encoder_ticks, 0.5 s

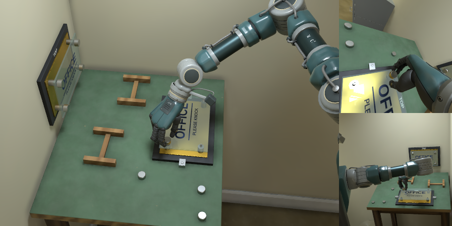R joints 48 95 -76 102 115 -31 -44, 419 -417 910, -1 0 -100, 84 54 -1, 27, tips 14 25 125, 24 68 126, 5 67 125, -10 41 60, -22 41 54. Torso joints 748. Base. Camera 597 399 1919, -15 -67 -73, -98 21 1
2590,3125,1189,3214,3353,1694,1550,27,14,25,125,24,68,126,5,67,125,-10,41,60,-22,41,54,748,0,0,2048

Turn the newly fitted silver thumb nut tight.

2649,2969,1241,2980,3474,1219,936,25,14,25,125,24,64,125,6,66,125,-10,42,60,-21,40,55,748,0,0,2048
